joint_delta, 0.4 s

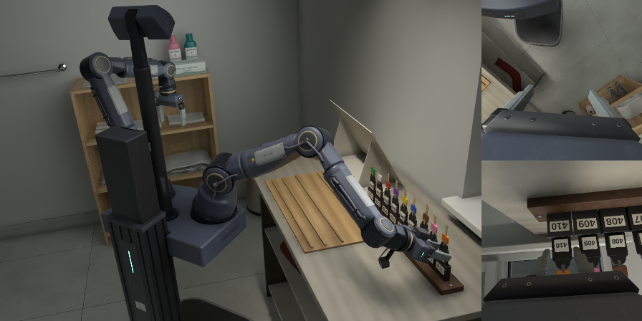R joints 76 46 -37 67 110 59 -115, 146 -879 109, 61 -62 -48, 71 70 0, 46. L joints -2 0 2 107 -21 75 10, 357 265 272, 0 0 -100, 0 100 0, 110. Torso joints 505. Base. Camera -1050 -1056 955, 74 52 -43, 54 -84 -8

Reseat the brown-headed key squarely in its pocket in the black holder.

R501447471587495551465500 L500500500500500499499500 B500500500
